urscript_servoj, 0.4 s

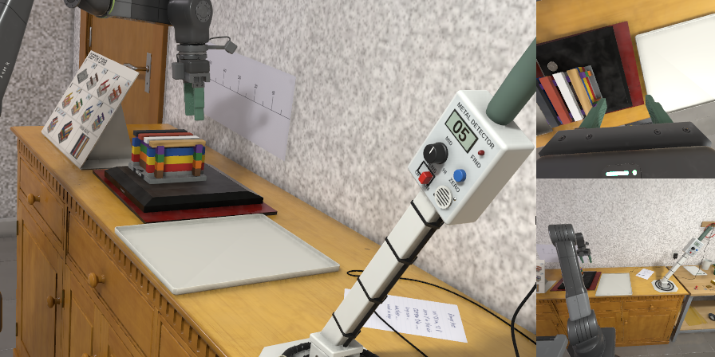R joints -24 37 58 -6 82 33, 630 154 237, 8 -8 -99, -15 -99 7, 69. Torso joints 443. Base. Camera -39 -1327 559, 49 83 -27, 87 -48 10
servoj([-0.4132, 0.6464, 1.0194, -0.1062, 1.4383, 0.5724])
rq_move(94)
set_torso([0.443])
set_base([0.000, 0.000, 0.0000])

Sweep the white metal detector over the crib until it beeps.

servoj([-0.2764, 0.5338, 1.1700, -0.2508, 1.3629, 0.6958])
